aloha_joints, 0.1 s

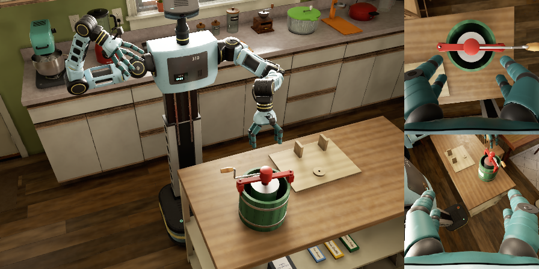R joints 24 84 47 119 -37 102 -92, 258 -264 649, 33 67 -67, 89 -46 -2, 112, tips 19 -66 131, 19 66 131, -19 66 131, -19 -66 131. L joints 80 26 -58 73 -118 98 -59, 627 157 394, 31 -5 -95, -13 -99 1, 89, tips 18 53 131, 19 -53 131, -19 -53 131, -19 53 131. Torso joints 895. Base. Camera 1576 -401 1338, -73 23 -64, 32 95 -3
[1.394, 0.450, -1.008, 1.275, -2.052, 1.702, -1.026, 0.80, 0.018, 0.053, 0.131, 0.019, -0.053, 0.131, -0.019, -0.053, 0.131, -0.019, 0.053, 0.131, 0.413, 1.458, 0.814, 2.083, -0.646, 1.781, -1.609, 1.00, 0.019, -0.066, 0.131, 0.019, 0.066, 0.131, -0.019, 0.066, 0.131, -0.019, -0.066, 0.131, 0.895, 0.000, 0.000, 0.000]

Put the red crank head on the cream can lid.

[1.399, 0.456, -1.003, 1.292, -2.041, 1.725, -1.018, 0.80, 0.018, 0.054, 0.131, 0.019, -0.054, 0.131, -0.019, -0.053, 0.131, -0.019, 0.054, 0.131, 0.412, 1.458, 0.813, 2.082, -0.647, 1.781, -1.610, 1.00, 0.019, -0.066, 0.131, 0.019, 0.066, 0.131, -0.019, 0.066, 0.131, -0.019, -0.066, 0.131, 0.895, 0.000, 0.000, 0.000]
